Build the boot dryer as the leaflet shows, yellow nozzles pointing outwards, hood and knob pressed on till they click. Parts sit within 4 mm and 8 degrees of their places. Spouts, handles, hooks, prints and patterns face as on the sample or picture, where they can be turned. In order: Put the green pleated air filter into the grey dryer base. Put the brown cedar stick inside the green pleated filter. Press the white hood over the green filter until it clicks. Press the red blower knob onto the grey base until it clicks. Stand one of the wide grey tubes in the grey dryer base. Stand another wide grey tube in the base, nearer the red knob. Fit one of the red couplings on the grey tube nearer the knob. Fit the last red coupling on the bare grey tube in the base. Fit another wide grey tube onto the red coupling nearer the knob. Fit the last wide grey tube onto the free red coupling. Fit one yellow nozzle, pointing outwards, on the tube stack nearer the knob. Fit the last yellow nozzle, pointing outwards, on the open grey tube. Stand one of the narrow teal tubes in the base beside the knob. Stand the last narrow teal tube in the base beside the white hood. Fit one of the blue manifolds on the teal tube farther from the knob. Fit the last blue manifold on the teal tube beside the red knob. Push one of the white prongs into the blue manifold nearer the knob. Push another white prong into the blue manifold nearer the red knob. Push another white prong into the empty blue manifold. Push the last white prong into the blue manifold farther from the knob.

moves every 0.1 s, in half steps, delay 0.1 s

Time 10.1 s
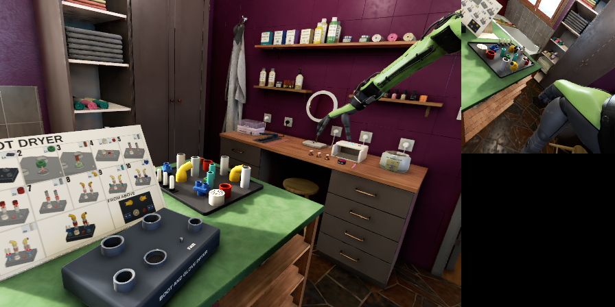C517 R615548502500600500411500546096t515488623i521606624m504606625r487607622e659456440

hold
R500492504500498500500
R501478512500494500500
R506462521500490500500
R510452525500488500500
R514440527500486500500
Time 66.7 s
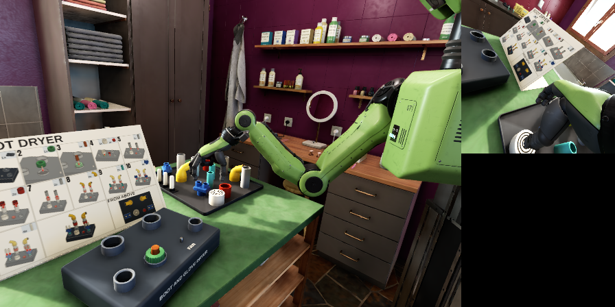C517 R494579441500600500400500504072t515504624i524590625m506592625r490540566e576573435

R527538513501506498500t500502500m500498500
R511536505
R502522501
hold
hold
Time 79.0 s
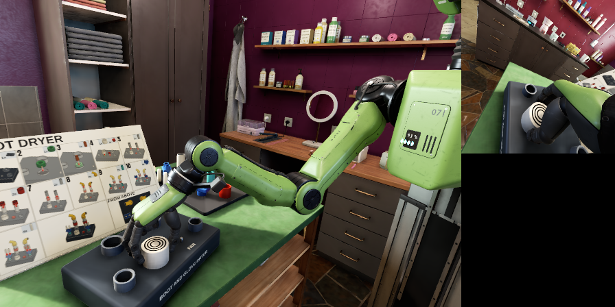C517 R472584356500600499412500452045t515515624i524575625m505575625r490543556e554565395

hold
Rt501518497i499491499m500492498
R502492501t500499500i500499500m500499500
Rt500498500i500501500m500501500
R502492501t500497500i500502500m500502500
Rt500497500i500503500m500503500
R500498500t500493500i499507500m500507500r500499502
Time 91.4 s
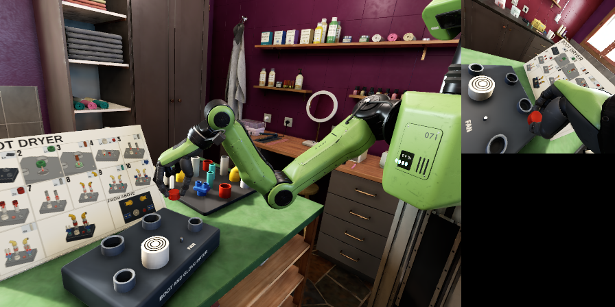C517 R474569391500600501401501487021t516528624i524564625m506564625r490543556e544573414

R533520418498468499500
R531524428498472499500
R522530446498480499500
R515534465498486499500
R508534484
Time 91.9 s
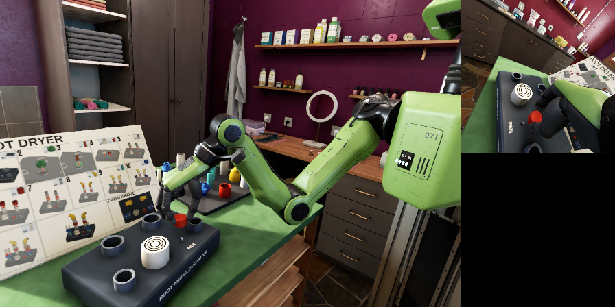C517 R481575373500600500407500464021t516528624i524564625m506564625r490543556e551577402

R504530493
R501516498
hold
hold
hold
R503500499503494504500t504531487
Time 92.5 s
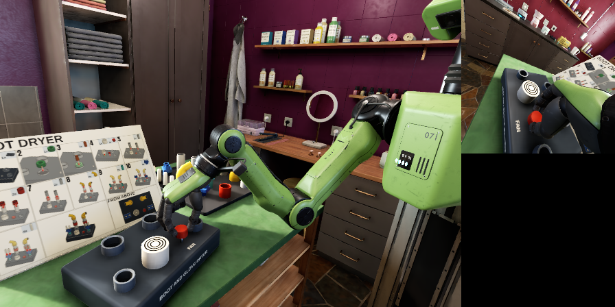C517 R482580371501600500408500462021t516528624i524564625m506564625r490543556e554580401

R503502499504490506500
R503506499
R501508498
R500510500
R500512500
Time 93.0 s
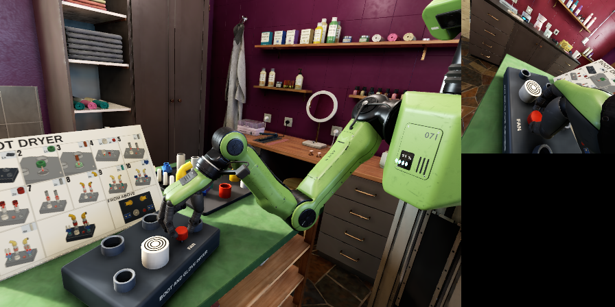C517 R483582371498600502409499458021t517529624i524564626m506565625r490543556e556581401

R500512500t502530488i498484494
R500510500
R500510500
R500512500
R500512500
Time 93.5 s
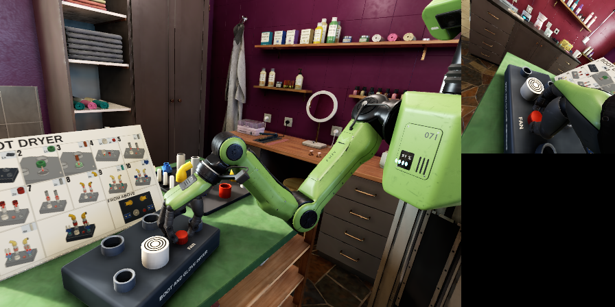C517 R483585371498600502409499458021t516529624i524564625m506565625r490543556e557582401

R501512498
R501516498
R501520498
R500522500
R500526500
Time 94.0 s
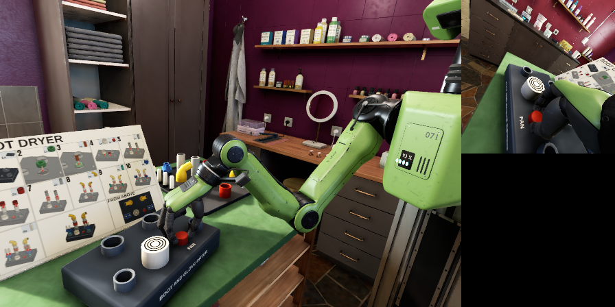C517 R483585371497600501409497458021t516528624i524563625m506564625r490543556e558583402

R500530500
R500532500
R500530500
R500532500
R500530500
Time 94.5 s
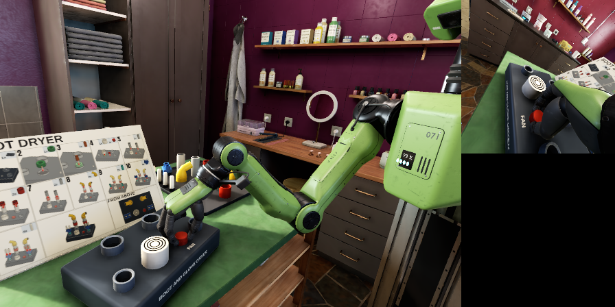C517 R483587371496600501409497458019t515530623i524562624m506565624r490543556e559584402

R500524500
R502520501
R502516501
R502512501
R502506501
